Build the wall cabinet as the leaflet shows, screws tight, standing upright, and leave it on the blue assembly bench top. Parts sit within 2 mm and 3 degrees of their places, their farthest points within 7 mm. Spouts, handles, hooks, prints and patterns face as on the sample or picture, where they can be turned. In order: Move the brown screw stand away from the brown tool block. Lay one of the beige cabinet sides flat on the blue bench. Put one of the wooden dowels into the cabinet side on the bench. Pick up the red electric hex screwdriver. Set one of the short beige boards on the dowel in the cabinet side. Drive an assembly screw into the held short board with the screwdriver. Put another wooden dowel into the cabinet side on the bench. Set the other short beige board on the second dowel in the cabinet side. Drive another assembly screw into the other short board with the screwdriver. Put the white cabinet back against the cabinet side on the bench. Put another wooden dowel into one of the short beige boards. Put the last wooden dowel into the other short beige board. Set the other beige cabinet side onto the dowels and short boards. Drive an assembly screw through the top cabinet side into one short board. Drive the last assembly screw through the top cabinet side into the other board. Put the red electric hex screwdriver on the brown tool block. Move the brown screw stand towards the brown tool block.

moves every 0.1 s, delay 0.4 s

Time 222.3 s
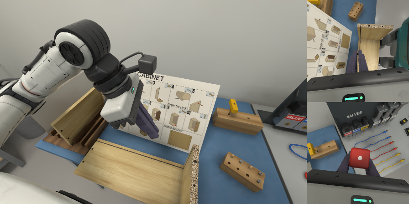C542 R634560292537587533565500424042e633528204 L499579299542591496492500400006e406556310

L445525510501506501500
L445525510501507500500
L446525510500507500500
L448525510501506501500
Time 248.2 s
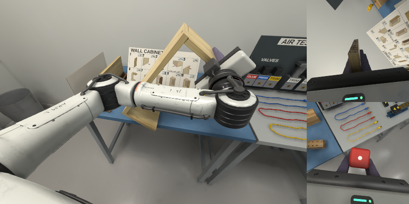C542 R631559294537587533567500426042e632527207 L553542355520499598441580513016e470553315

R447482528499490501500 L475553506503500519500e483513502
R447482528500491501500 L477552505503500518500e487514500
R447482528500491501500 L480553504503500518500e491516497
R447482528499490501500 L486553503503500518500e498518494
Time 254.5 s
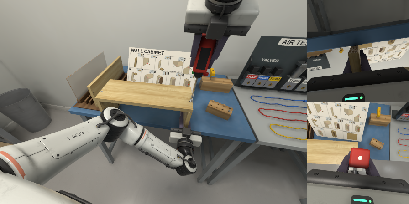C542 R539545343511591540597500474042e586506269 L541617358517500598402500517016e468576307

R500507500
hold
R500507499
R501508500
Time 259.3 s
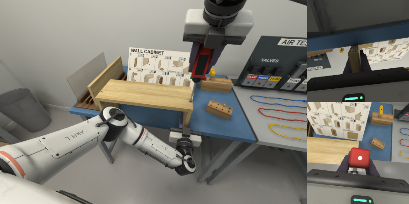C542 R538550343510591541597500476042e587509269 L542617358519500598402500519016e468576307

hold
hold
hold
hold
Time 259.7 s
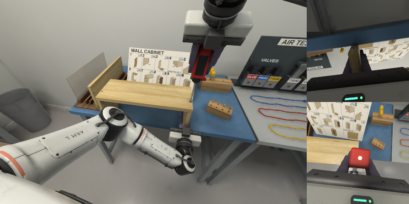C542 R538550343510591541597500477042e587509269 L542617358519500598402500519016e468576307

hold
R502510500
hold
R502508500
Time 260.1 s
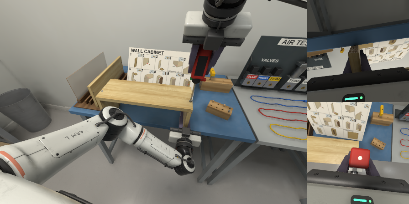C542 R538551343510591541597499477042e587509269 L542617358520500598402500520016e467576307

R502506500
R502505500
hold
hold
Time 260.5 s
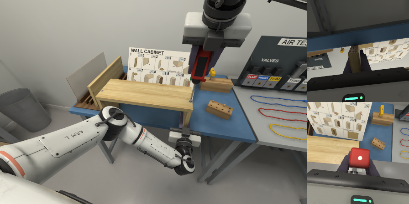C542 R538551343510591541597499477042e588509269 L542617358520500598402500520016e467576307

R502504500
hold
R502504500
hold
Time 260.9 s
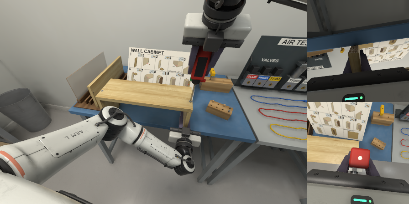C542 R538552343510591540597499477042e588509269 L542617358520500598402500520016e467576307

R502504499
hold
hold
R502504500
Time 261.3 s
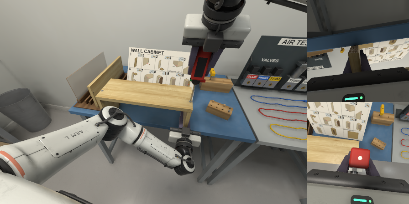C542 R538552343510591540597499477042e588510269 L542617358520500598402500520016e467575307

hold
hold
hold
R502503499
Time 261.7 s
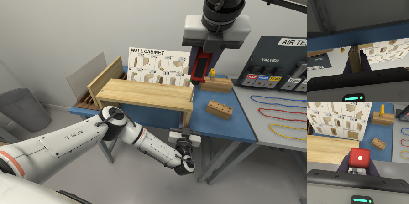C542 R538552343510591541597499478042e588510269 L542617358520500598402500520016e467576307

hold
R502504500
R502504500
hold
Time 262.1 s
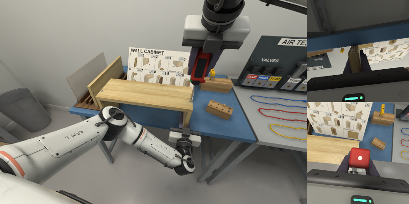C542 R538553343510591540598499478042e588510269 L542617358520500598402500520016e467576307

hold
hold
hold
hold
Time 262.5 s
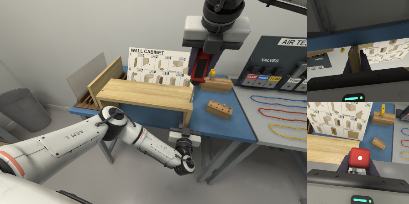C542 R538553343510591540598499478042e588510269 L542617358520500598402500520016e467576307

R501500499500503500500
R501496499500500500500
R500494499499498500500
R500492499499496499500
R499484498
R502478497
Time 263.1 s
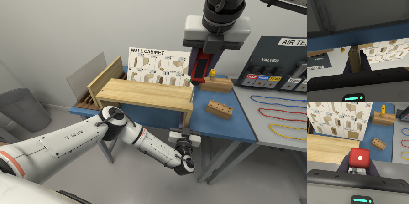C543 R538553343509591541598500479042e588510269 L542616358520500598402500520016e467575307

R514481491501503500500
R530488484501506500500
R545498477501508500500
R552506473501510499500 L500498499
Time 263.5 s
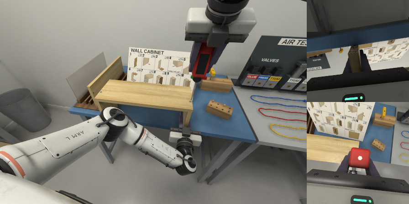C543 R538548343508591540599499483042e588509268 L541616358517500599401500517016e468576307

R555509470501512499500 L500493499500500499500
R554509470501512499500 L499486500499500497500
R554509471501511499500 L497475500499500494500
R555510471501511499500 L493465500498501491500
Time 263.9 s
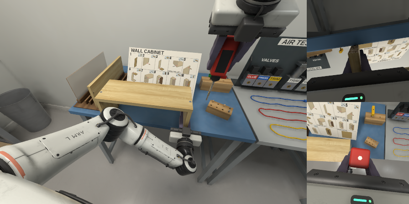C543 R554545335512590541596499473042e597507262 L541616358517500598402500517016e468576307

R555509470501512499500 L489454502498501488500
R554508470501512499500 L487448503497501486500e478476517
R554508471501511499500 L487444503497501484500e478475515
R554509470501511499500 L488443502497501483500e478477512
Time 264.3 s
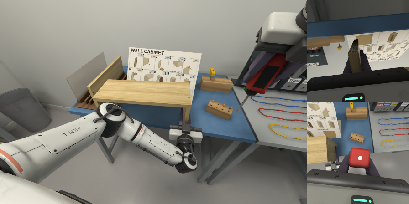C543 R578550322520589541590499457042e614512248 L540609358518500598402508518016e466573309

R554509470501512499500 L489442502497501483500e480477510
R553509470501512499500 L490443502497501482500e482479508
R553509471501511499500 L491442501496501481500
R549508473501510499500 L490443501496501479500
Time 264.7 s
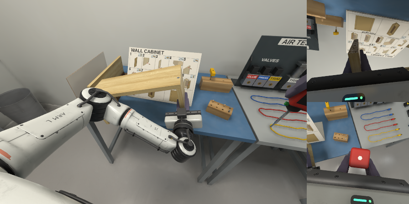C543 R602554309528588538581499442042e626519230 L535586359518500598407532517016e456564316

R536505480501508499500 L488444502496501477500
R522502488500505499500 L486446503495500476500
R510500495 L481449504495500473500
R503500498500501500500 L475457505495501472500e481496499
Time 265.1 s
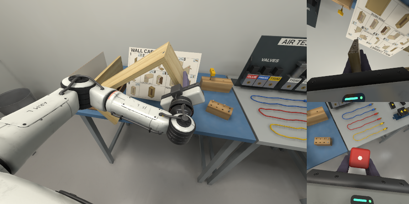C542 R626559297535587534570500429042e632526212 L530560360519500598421559516016e447555320

L467467506494501471500e469500498
L458478508494500471500e463508494
R499498501 L451492511495499474500e454514489
L447499512495499476500e447514483
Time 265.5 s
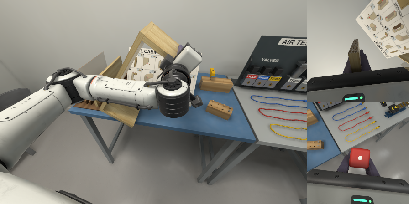C542 R635560292538587532565500424042e633529204 L522537361520500598450586510016e441551321

L446494511496499479500e448506479
L446485510497498482500e450498477
L445488511496498481500e448495471
L444492511495499479500
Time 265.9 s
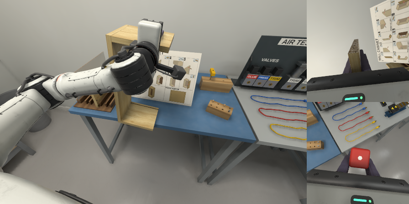C542 R635560292538587532565500424042e633529204 L503528365522500598494600501016e423554318

L444498511495499478500
L444505511496498481500
L444511511496498483500
L446516510496499483500
